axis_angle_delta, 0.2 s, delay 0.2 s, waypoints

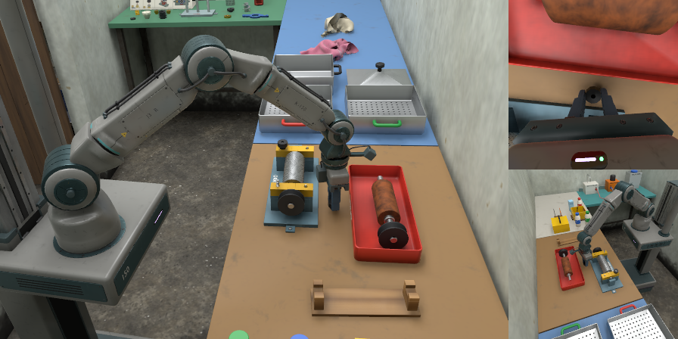R 611 271 878, 2 0 -100, 29 -96 1, 28. Camera 646 -730 1647, -20 81 -55, 98 20 -5

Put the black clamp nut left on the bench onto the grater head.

position: -0.3 0.0 7.2; rotation: -0.01 0.00 1.00 55.8; gripper: 0.0
